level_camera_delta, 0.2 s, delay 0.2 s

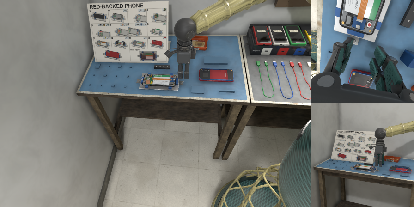R 72 706 697, 0 100 1, 14 -1 99, 48. Base. Camera 1585, -8 81 59, 100 9 0

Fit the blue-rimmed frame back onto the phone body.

R598500507499500499528 B500500500
